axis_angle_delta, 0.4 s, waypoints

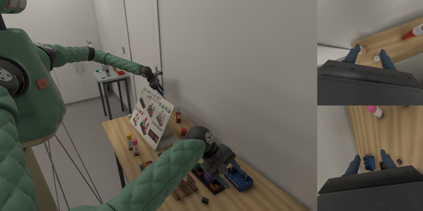R 821 -445 210, 57 -15 -81, -82 -24 -53, 60. L 772 511 181, 54 0 -84, -27 -95 -17, 60. Base. Camera 500 -892 756, 15 89 -44, 98 -20 -7

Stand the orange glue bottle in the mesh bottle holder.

right position: 0.0 0.0 0.1
left position: -2.9 6.2 -1.5; rotation: -0.81 -0.03 0.59 12.2
base: 0.0 0.0 -0.1
